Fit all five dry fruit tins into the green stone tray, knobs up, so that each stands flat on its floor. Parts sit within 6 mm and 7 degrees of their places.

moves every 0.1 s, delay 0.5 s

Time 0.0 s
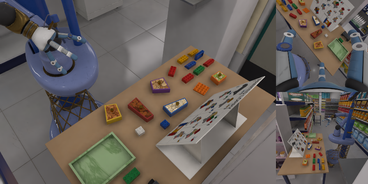C551 R432636397579558483469514406142t500418647i571541647m429541647e329602469

hold
R502500499t500506500i495497500m505497500
R504500497499501501500t500512500i490494500m510494500
R509499494t500511500i490494500m510494500
R514499492498502502500t500509499i491495499m509495499
R520501488497503503500t500506500i491495500m509495500
R527502485495504503500t500505500i490495500m510495500
R534505482494504504500t500506500i490494500m510494500
R539509481494504505500t500507500i490494500m510494500
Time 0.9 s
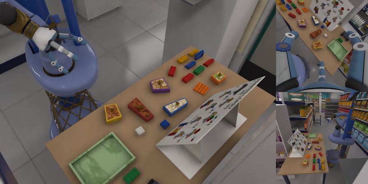C551 R433636396579559481468513406129t500427647i563536647m437536647e329601468

R542514482493504505500t500508500i490494500m510494500
R543518484493504505500t500508500i496498500m504498500
R544522487492504505500t500508500i496498500m504498500
R543526490492503504500t500508500i497498500m503498500
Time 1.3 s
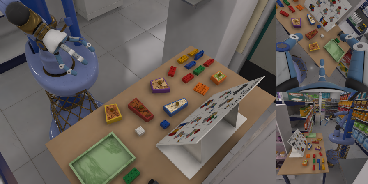C551 R444637390575562475464506407106t500436647i551530647m449530647e337591463

R541531494493502504500t500499500i499499500m501499500
R539535496493502505500t500507499i487492498m513492498
R537539500493501505500t500503500i499499500m501499500
R533542503494500504500t500505500
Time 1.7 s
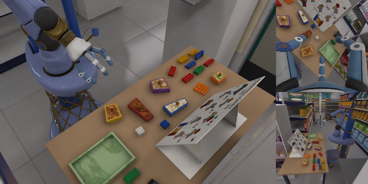C551 R463644383567565465459494409085t500446647i542524647m458524647e357576453

R528544505494501504500
R525547509494501505500e551511469
R520546511495500505500e549515472
R514542511496500504500
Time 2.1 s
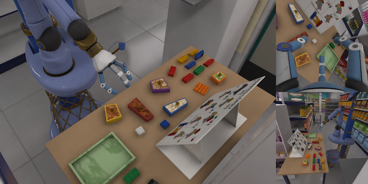C551 R481658380561566456457481412069t500452646i535520646m465520646e385569446

R509536511496500504500
R505529509497500503500
R503521507498500502500
R502514505
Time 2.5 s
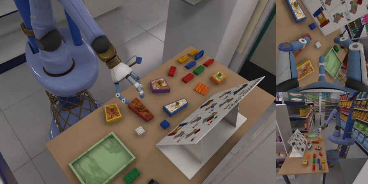C551 R493679383556566450458471414073t500455647i539522647m461522647e410571435

R501507503499500501500
hold
hold
hold
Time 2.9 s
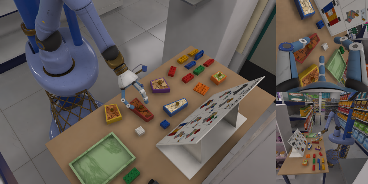C551 R496693387552566447460464416074t500455647i539522647m461522647e427578428

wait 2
R500502500
R501506500
R502510500501499499500
R501514500
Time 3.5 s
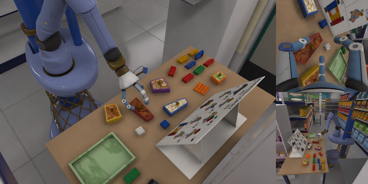C551 R497696388552566446460463416074t500455647i539522647m461522647e431580427

R500517501
R501517501
R500514500
R500510500
R500505500
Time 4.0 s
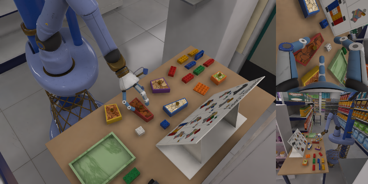C551 R497699388552566446460464416074t500455647i539522647m461522647e433582425

hold
R499500500
hold
Rt500503500i497499500m503499500
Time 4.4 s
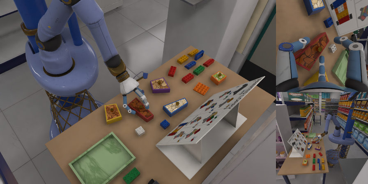C551 R498706389553566447460464416074t500455647i539522647m461522647e439587422

R500501500t500508500i492496500m508496500
Rt500512500i489494500m511494500
Rt500512500i489494500m511494500
R500500500t500503499i499499499m501499499
Rt500502499i498499499m505496498
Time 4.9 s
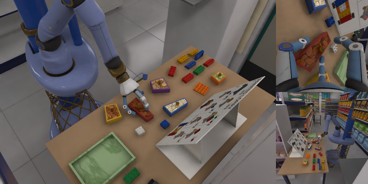C551 R497707389553566447460464416073t500455647i539522647m461522647e440588421

Rt500505498i495497497m509492496
Rt500507498i492495497m511492496
Rt500508498
R500498500t500511497i494497499m510491497
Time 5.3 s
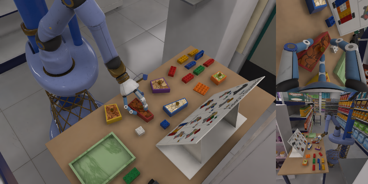C551 R497708389553566447460464416053t500465647i528516647m469519648e440588421

R499493500500501500500m509490497
R498486499500502500500m509489497
R495476494500506500500
R491470489500511500500
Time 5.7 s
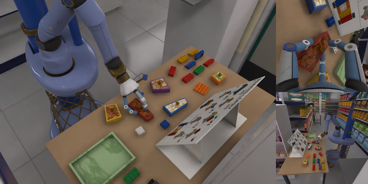C551 R498708389553566447460464416048t500465647i523513644m471519646e440588421

R485476483500519500500
R480486477500526501500
R478494473500530501500m508487497
R475498469500533501500
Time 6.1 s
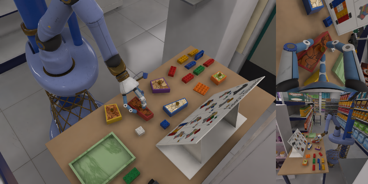C551 R497703388551566446458464417044t500466646i518511643m472520646e438586422

R473500467500535501500
R473501468500535501500
R473500467499535501500
R473500467499535501500
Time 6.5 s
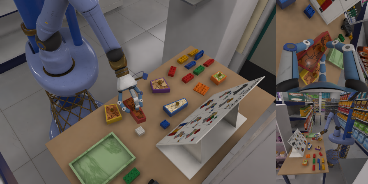C551 R489695379532567433435464433044t500466646i518511643m472520646e432581429

R473501467500535501500
R473500466500534500500
R475500468500531500500
R478500471500529501500
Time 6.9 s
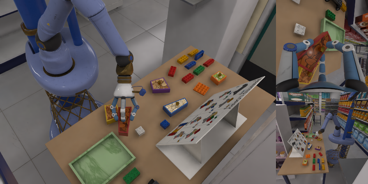C551 R477695364494567426410464474045t500465646i518511643m470519647e437584426

R483502477500523501500
R487505484500516500500
R492506491499508500500
R497507496499503500500
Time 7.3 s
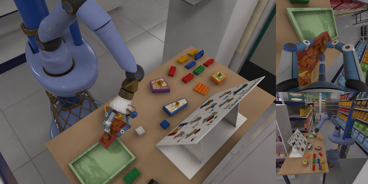C551 R464695350458567439410463522045t500465646i518511643m470519647e442592416

hold
hold
R500499500
hold
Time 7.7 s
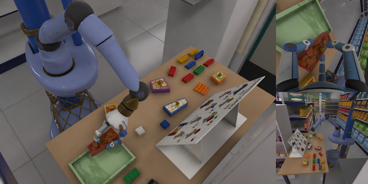C551 R457697341441567455421463549045t500465646i518511643m470519647e445600406

hold
R499500499
R499501498499500499500
R499502499498500499500
R500502500
R500505500
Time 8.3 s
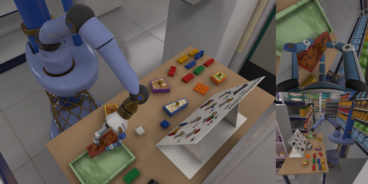C551 R456698340440567456422463550045t500465646i518511643m470519647e445602405

R500508499
R500509500
R500509501
R500508502
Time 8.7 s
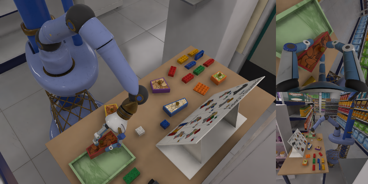C551 R456699340441567454421465550045t500465646i518511643m470519647e446602405

R500506503
R500504503
R500502501
R500501500t500509498m509487496
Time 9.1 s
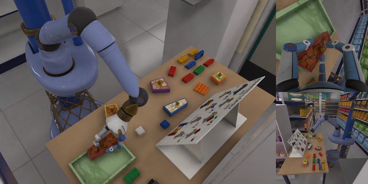C551 R456703340441566455421464550045t500465646i518511643m470519647e447604404

hold
hold
Rt500505499m505493498
R499499500t500500499m501500500
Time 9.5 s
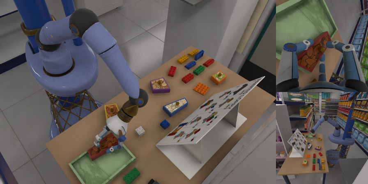C551 R456705341441567454421465550045t500465646i518511643m470519647e448605404

Rt500499500i501501500m499501500
Rt500499500i502501500m499501500
R500499500t500499500i503502500m498501500
Rt500498500i503502500m497501500
R500499500t500491500i513507502m493503500
Rt500489500i518510503m491504500
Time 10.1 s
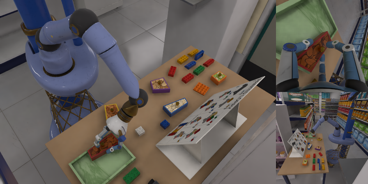C551 R456705341441567454421465550046t500464646i518511643m469519647e448605404

Rt500493500i516509503m494503500
Ri510505501m495502499
R500499500
R500494500t500495500i507504500m494503500
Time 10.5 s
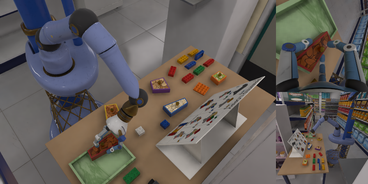C551 R456705341441567454421465550052t500462647i522513643m467521647e448605404

R500487500t500489500i511506500m490505500
R501476502500498500500t500489500i510506500m491505500
R504469506500495500500m494503500
R509476514500489501500i503502500
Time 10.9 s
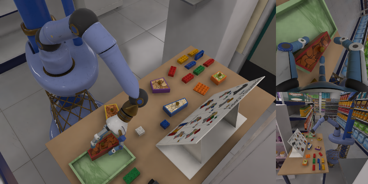C551 R456705341441567454421465550076t500453647i539523646m460524647e448605404

R515487521500482501500
R521495529499475500500
R524498535499470500500
R527500539500467501500
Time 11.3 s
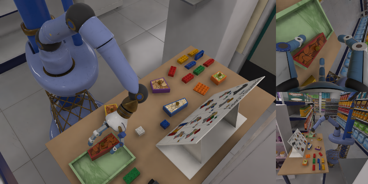C551 R457697341442567453420465549098t500442647i549528647m451529647e445601405

R528500539500466501500
R528500539500465500500
R528500539500465500500
R528500538500465500500
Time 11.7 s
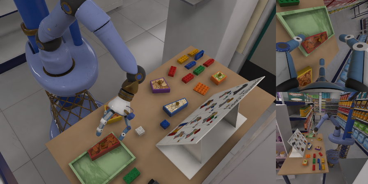C551 R465692351460566436409465521102t500441647i551529647m449529647e441592415

R528500537500465500500
R528500538500465500500
R528499537501465500500
R529499536501464500500
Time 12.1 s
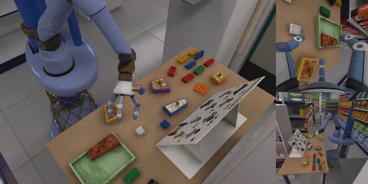C551 R478692369497565424411463473102t500441647i551530647m449529647e437584427

R530499535500464500500
R530500535500465499500
R530500535501465499500
R530499535501464499500
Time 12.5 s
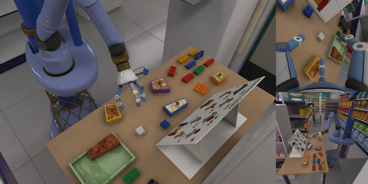C551 R491692387535565432438462431102t500441647i551530647m449529647e432580433

R531499535501464499500
R530499533501466499500
R529500530501468499500
R523503523501474499500
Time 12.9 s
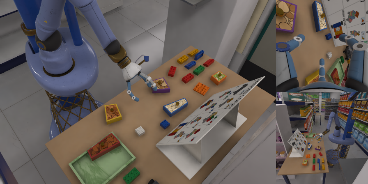C551 R505692404565565460482462409102t500441647i551530647m449529647e428578431

R517507515501482499500
R511508508501490499500
R506507502501495499500
R502504500
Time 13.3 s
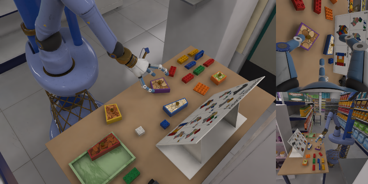C551 R518692421576565497530462412102t500441647i551530647m449529647e428580422

hold
hold
hold
hold
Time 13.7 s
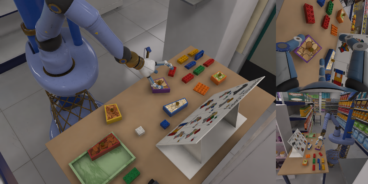C551 R523695429574565515549462422102t500441647i551530647m449529647e431587411

hold
R500502499
R501505499
R501509500
R500513500
R500515499
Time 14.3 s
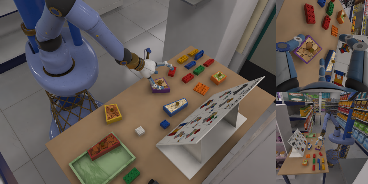C551 R524696428574565516550462422102t500441647i551530647m449529647e432588409

R500515500
R500513500
R500509500
R500505500
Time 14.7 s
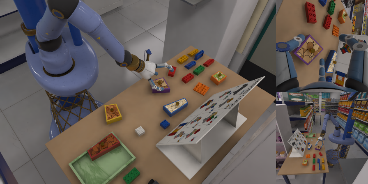C551 R524699428574565516550462422102t500441647i551530647m449529647e434590408

hold
hold
hold
Rt500508500i495497500m505497500
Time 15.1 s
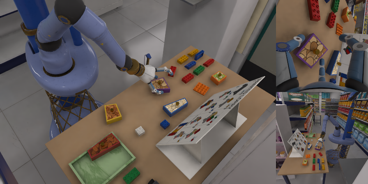C551 R524705428574565517550462422102t500441647i551530647m449529647e438594407

Rt500513500i491494500m509495500
R500500500t500512500i490494500m510494500
Rt500502500i490494500m510494500
Rt500494500i499500500m502498500
R499500500t500499500i497498500m505496500
Rt500506500i494496499m508494499
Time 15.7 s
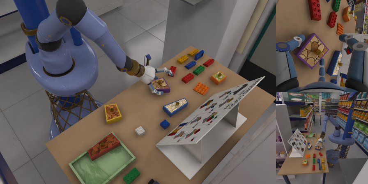C551 R524706428574565516550462422099t500443647i550529647m450529647e439595406

R500500500i492495498m510494498
R500499500t500511499i490494498m514492498
R500493499t500512499i492496499m513490498
R498484497500501500500t500512498i494497499m511489498
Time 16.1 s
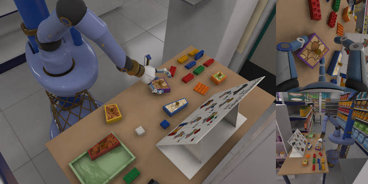C551 R524706428574565516550462422082t500448647i540523647m457525647e439595406

R494473491500503500500m509487498
R491464483500506500500
R485469472500510500500
R479479462500514500500
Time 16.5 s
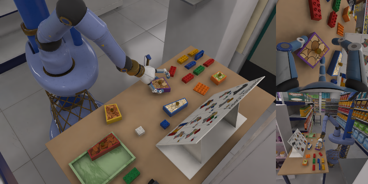C551 R524706428574565516550462422073t500449647i532518645m461525646e439595406

R476490455500516500500m509485497
R474496450500518500500
R474499449500519500500
R473500449500519500500
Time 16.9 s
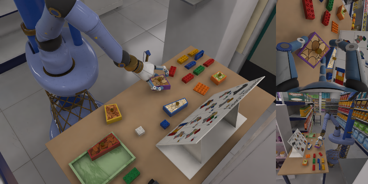C551 R522695424575565513546462420068t500450646i527515644m463526647e430587409

R473500449499518500500
R473500449499518500500
R473500449500519500500
R473499448500519501500
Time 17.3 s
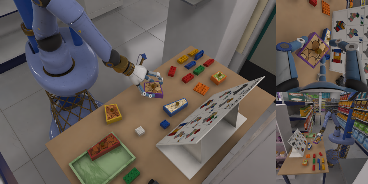C551 R512690404576565495526463411068t500450646i527515644m462525647e420581411

R473499448499519501500
R473499449499519500500m509485497
R473500449500519500500
R474500449500519500500
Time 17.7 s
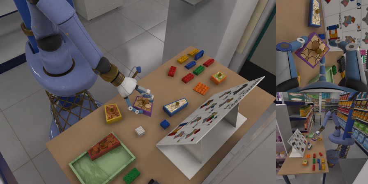C551 R501690381572565475501463407069t500450646i527515644m462525647e416580411

R475500452499518501500
R478500457499516501500
R482502466500513500500
R487505475500509500500
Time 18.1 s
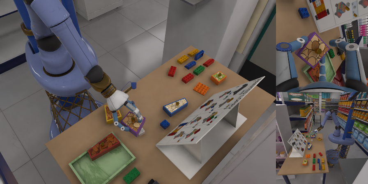C551 R489690358562565456475463411069t500450646i527515644m461525647e414580409

R493506485499506501500
R498507494
R499504499
hold
